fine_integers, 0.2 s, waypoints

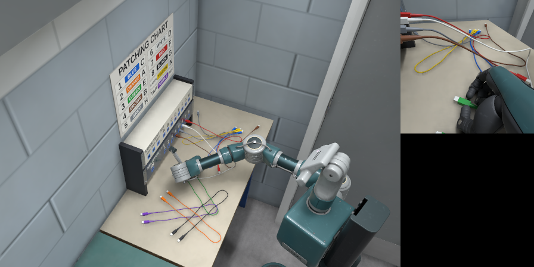R 653 2 -2, 53 -20 -83, -26 -96 7, 5, tips 18 33 106, 18 62 108, 6 44 74, -10 40 66, -21 39 60. Base. Camera -102 791 1345, 46 -52 -72, -72 -69 4
65296,211,-249,28558,-3464,8592,470,1816,3296,10600,1839,6174,10850,613,4358,7363,-990,4013,6588,-2113,3912,5970,0,0,0

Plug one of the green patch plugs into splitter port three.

65299,183,-395,28548,-3448,8561,450,1651,3393,10703,1839,5922,10846,662,4341,7398,-995,4089,6582,-2176,3898,5902,0,-1,-4
